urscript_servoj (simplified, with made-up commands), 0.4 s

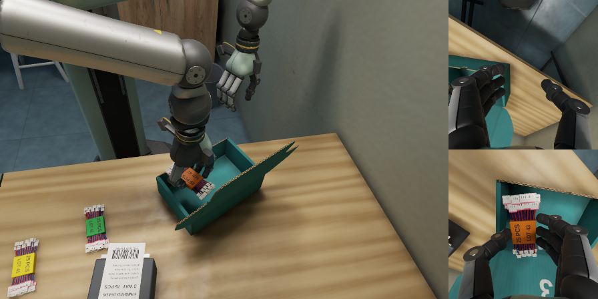R joints 93 13 -111 86 -70 5 59, 541 -50 919, 0 0 -100, -23 97 0, 38, tips 0 -28 145, 23 29 147, 0 28 146, -23 28 147. L joints 85 56 -96 129 -74 -14 71, 426 201 953, 13 -14 -98, 0 99 -14, 60, tips 0 40 145, 23 -38 146, 0 -38 147, -23 -38 146. Torso joints 802. Base. Camera 868 -277 1515, -44 45 -77, 63 77 9
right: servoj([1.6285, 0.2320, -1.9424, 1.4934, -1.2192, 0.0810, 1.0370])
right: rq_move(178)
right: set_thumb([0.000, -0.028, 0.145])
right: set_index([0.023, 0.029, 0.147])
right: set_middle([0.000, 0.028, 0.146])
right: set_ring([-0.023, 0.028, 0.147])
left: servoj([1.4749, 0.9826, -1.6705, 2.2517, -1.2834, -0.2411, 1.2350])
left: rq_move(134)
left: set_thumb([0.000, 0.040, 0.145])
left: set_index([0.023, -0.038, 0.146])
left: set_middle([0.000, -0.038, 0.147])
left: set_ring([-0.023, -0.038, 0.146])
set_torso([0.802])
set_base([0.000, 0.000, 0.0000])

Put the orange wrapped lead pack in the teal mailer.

right: servoj([1.5925, -0.0060, -1.9539, 1.2791, -1.2067, 0.1226, 1.3087])
right: rq_move(207)
right: set_thumb([0.000, -0.018, 0.142])
right: set_index([0.023, 0.023, 0.146])
right: set_middle([0.000, 0.024, 0.146])
right: set_ring([-0.023, 0.022, 0.146])
left: servoj([1.4693, 0.9808, -1.6736, 2.2485, -1.2783, -0.2480, 1.2317])
left: set_thumb([0.000, 0.039, 0.145])
set_torso([0.805])
set_base([0.000, 0.000, 0.0003])
